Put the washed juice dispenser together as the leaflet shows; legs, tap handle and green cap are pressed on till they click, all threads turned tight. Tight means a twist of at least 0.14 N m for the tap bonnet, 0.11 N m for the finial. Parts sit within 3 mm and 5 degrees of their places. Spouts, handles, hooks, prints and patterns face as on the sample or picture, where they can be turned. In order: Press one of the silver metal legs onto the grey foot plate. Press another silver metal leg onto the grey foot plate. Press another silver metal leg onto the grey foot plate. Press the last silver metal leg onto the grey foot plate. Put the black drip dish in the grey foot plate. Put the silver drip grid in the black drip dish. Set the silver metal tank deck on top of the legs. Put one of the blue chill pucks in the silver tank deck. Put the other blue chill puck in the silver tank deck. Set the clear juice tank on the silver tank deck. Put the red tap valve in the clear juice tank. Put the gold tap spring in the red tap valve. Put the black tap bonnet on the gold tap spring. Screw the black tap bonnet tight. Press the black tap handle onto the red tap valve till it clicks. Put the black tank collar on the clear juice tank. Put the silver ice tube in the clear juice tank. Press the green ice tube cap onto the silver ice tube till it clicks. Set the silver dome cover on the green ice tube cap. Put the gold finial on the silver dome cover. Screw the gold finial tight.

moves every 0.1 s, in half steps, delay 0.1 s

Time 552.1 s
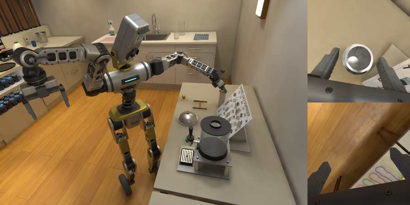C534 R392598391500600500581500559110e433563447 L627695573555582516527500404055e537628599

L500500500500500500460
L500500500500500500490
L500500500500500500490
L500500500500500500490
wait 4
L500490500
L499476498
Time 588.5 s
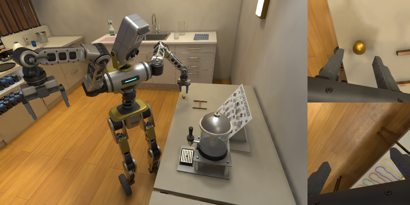C534 R392598391500600500581500559110e433563448 L552719614500600500582500442054e503610611

L502532499e535504495
L500542500e539512495
L500546500e535520495
L500542500e530524496
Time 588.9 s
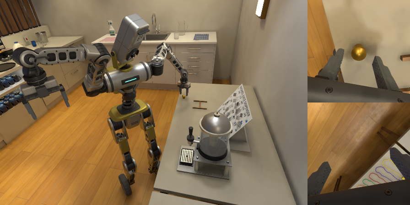C534 R392598391500600500581500559110e433563448 L552726614500600500582500442054e509612610

L500530500e515518498
L500518500e503516501
Le500506500
hold
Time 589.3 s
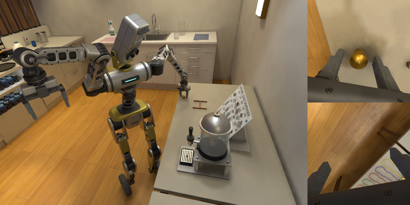C534 R392598391500600500581500559110e433563448 L552732614500600500582500442054e513617610

hold
L500500500500500500460
L500500500500500500460
L500500500500500500460
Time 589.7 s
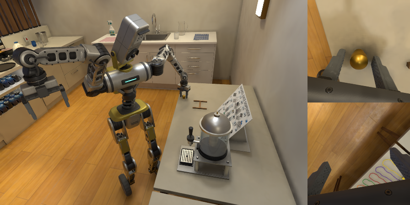C534 R392598391500600500581500559110e433563448 L552732614500600500582500442034e513617610

L500500500500500500490
L500500500500500500490
L500500500500500500490
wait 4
L500490500
L502478499
L502466496
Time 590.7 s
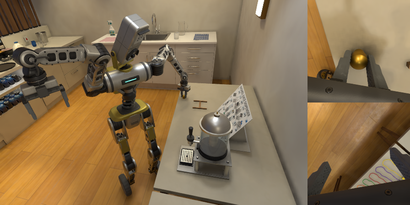C534 R392598391500600500581500559110e433563448 L552732614500600500581500442029e513616610

L509458488
L526464465
L542478442e538480486
L549484423e551486480
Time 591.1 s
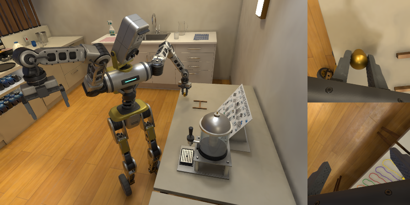C534 R392598391500600500581500559110e433563448 L555724610500600500582500442029e514609609

L550482413e554482477
L546478406e553486475
L542476404e546492476
L538474404500502500500
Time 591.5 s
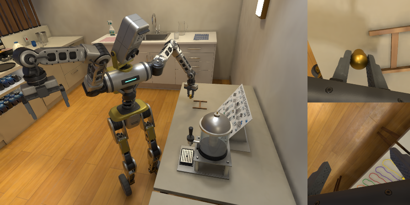C534 R392598391500600500581500559110e433563448 L566720592500600500581500442029e526605604

L535470404
L530468404
L528466403e529508482
L525462403498502501500e525516487
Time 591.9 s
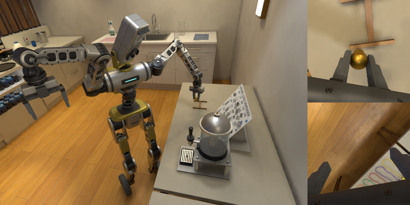C534 R392598391500600500581500559110e433563448 L573713570500600501581500441029e535604599

L522458405
L519456404500502500500
L514456405
L513454406
